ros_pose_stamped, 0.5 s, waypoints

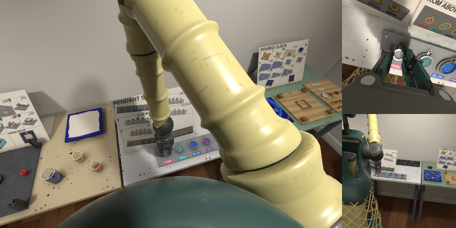R 493 -98 870, 0 -1 -100, 2 -100 1, 27. Base. Head -16 51. Camera 124 -21 1639, 60 -17 -78, -28 -96 0
pose: {position: {x: 0.4934, y: -0.0976, z: 0.8705}, orientation: {x: 1.000, y: 0.008, z: -0.002, w: 0.005}}
gripper: {position: 0.0266}
base: {forward: 0.0000, left: 0.0000, turn_left: 0.000}
head: {pan: -0.282, tilt: 0.892}

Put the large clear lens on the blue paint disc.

pose: {position: {x: 0.5363, y: -0.0823, z: 0.9759}, orientation: {x: 1.000, y: 0.008, z: -0.002, w: 0.005}}
gripper: {position: 0.0657}
